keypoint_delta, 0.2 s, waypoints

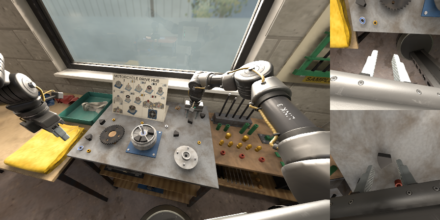R 183 555 535, 0 100 0, -99 0 15, 50. L -405 364 249, 0 100 0, 93 0 -37, 33. Base. Head -7 43. Camera 615, 0 68 74, 100 0 0

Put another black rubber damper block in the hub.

R500509500 L500500500 B500500500
